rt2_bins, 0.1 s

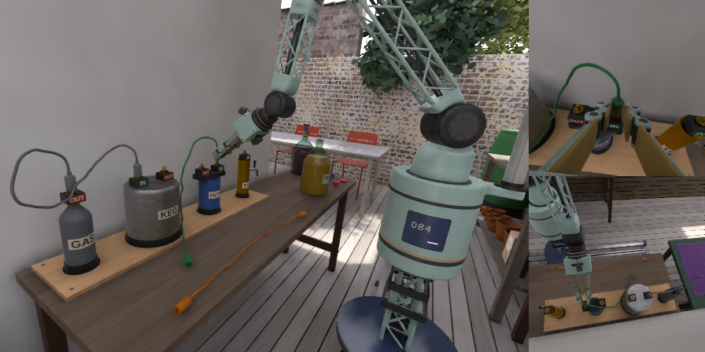R 277 -776 982, -1 -78 -63, -100 1 0, 22. Base. Camera 1117 -69 1208, -83 -48 -27, -52 85 7

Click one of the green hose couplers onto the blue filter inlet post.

0 128 128 125 128 128 128 255 128 128 128
